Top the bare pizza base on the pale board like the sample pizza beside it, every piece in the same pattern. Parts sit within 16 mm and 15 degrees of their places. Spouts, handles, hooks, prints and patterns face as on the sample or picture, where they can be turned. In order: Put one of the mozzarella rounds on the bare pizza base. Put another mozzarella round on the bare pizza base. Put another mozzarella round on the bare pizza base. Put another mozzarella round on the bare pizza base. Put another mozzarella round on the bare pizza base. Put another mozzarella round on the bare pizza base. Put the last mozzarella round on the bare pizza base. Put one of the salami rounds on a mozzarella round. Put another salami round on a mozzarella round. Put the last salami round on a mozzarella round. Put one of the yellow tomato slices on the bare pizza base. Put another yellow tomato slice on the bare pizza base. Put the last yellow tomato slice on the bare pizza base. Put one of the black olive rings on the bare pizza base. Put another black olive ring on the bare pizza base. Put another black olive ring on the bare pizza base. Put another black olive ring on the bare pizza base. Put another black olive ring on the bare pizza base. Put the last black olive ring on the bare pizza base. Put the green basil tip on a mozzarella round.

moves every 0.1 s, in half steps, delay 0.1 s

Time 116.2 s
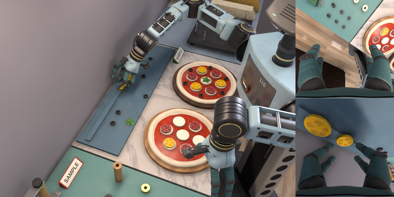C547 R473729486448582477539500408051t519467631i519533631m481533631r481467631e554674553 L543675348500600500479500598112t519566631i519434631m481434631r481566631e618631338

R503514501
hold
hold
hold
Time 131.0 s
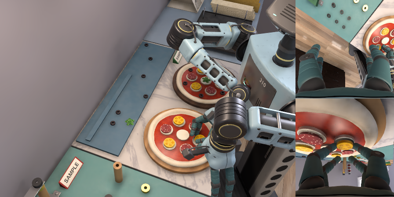C547 R550728412442576471544500410034t519475631i519526630m481517629r481482630e534664484 L543675347500600500479500598112t519566631i519434631m481434631r481566631e618631338

hold
hold
R503492501t500502500i500497500
R503484501t500499500i500499500
R501470502t500498500i500502500m500502500r500498500
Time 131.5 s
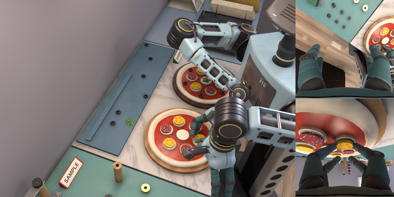C547 R550727412442576471544500410035t519475631i519526631m481517629r481482630e534664484 L543675347500600500479500598112t519566631i519434631m481434631r481566631e618631338

R497460503t500496500i500504500m500505500r500495500
R489464506t500492500i500509500m500513501r500487501
R482476508m500513501r500487501
Rt500496500i500504500m500511501
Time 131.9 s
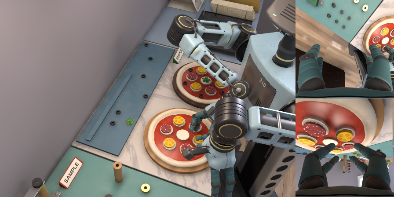C547 R549722413442576471544500410046t519469631i519531631m481524630r481475630e534662486 L543675347500600500479500598112t519566631i519434631m481434631r481566631e618631338

R491496505r500494501
hold
hold
Rm500501500r500499500
hold
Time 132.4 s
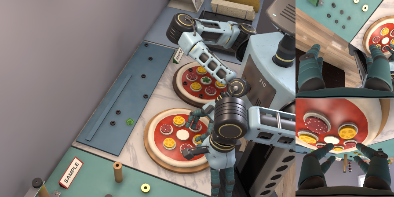C547 R547721413442576471544500410051t519467631i519534631m481532631r481467631e534661488 L543675347500600500479500598112t519566631i519434631m481434631r481566631e618631338

Rt500498501i500501501m500503501r500498500
Rt500490502i500509502m500510502r500490501
Rt500481502i500521502m500522502r500479502
Rt500474500i500528500m500525501r500472500
Rt500477498i500524498m500525498r500476498
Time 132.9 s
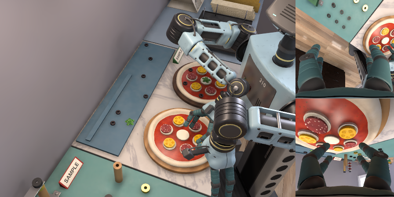C547 R547721413442576471544500410077t519453633i519546633m481546633r481454633e534661488 L543675348500600500479500598112t519566631i519434631m481434631r481566631e618631338

Rm500516498
hold
hold
Rr500498500
R493498504501500497500t500512500i500488500m500488500r500513500
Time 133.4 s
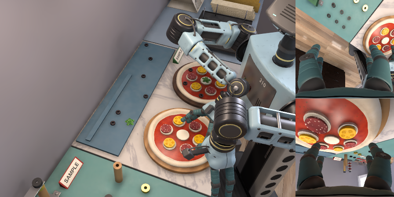C547 R547721413442576471544500410112t519434631i519565631m481566631r481435631e534661488 L543675348500600500479500598112t519566631i519434631m481434631r481566631e618631338

R478496509503502495500r500513500
R454496515503502491500t500511500i500488500m500489500r500512500
R428496519505502488500t500511500i500489500m500490500r500511500
R403498525506502486500t500512497i500489498m500490500r500512496
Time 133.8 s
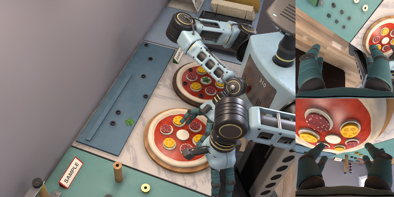C547 R544721414444578473544500410092t519446631i519554631m481555632r481446631e533661491 L543675347500600500479500598112t519566631i519434631m481434631r481566631e618631338

R383500529508502485500t500511493i500489493m500490497r500512492
R372500533508502485500t500515485i500487487m500490492r500514486
R368500534506502486500t500515484i500484483m500487486r500515484e499514563
R367502536506502486500t500512486i500486485m500485483r500513486e501514554
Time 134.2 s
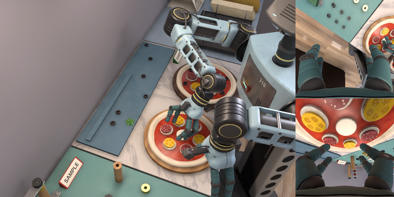C547 R527721418451584477543500410063t519461624i519541626m481543629r481461625e532664503 L543675348500600500479500598112t519566631i519434631m481434631r481566631e618631338

R367502536506502486500t500508491i500490489m500487486r500509490e501512535
R365502537508502485500t500508495i500492493m500491489r500508494
R364500535508502485500i500492497m500492494r500508497
R366500535506502486500i500497499m500492497r500503499
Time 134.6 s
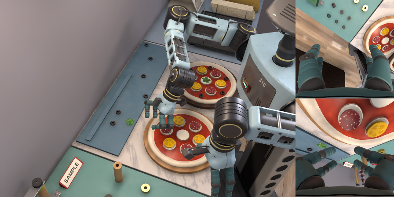C547 R505722424458589480542500409034t519476610i519526611m481528612r481474611e532666511 L543675348500600500479500598112t519566631i519434631m481434631r481566631e618631338

R366500535506504486500t500503500i500495499m500497498r500504499
R370516533506504487500m500495499
R378544533508502487500t500502499i500496498m500497498r500504498
R393562528506502487500t500501500i500499500m500497500r500502500
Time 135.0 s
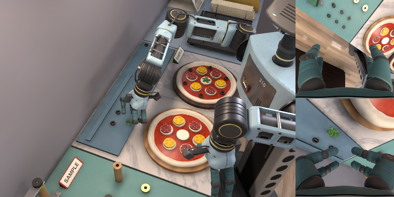C547 R483723429467593484541499409023t519480609i519520609m481522609r481479609e531670509 L543675348500600500479500598112t519566631i519434631m481434631r481566631e618631338

R412562522506502487500
R436548516505502490500r500500501
R459534511504502492500
R479522507
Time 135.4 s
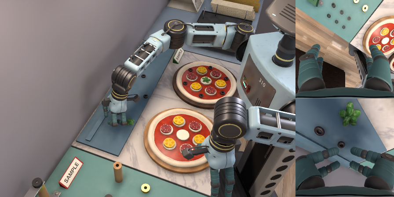C547 R467732434475596488540499408021t519481609i519519609m481519609r481481609e530676499 L543675348500600500479500598112t519566631i519434631m481434631r481566631e619631338

hold
hold
hold
R503500501
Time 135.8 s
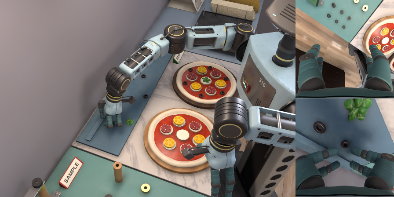C547 R464735434476597489539499408021t519481609i519519609m481519609r481481609e530678496 L543675348500600500479500598112t519566631i519434631m481434631r481566631e619631338

hold
R503502501
R503510501
R501518502
R501516502
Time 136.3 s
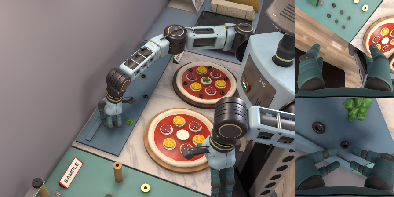C547 R464736434476597489539499408021t519481609i519519609m481519609r481481609e530679496 L543675348500600500479500598112t519566631i519434631m481434631r481566631e619631338

Re501498491 Le498500501
hold
hold
hold
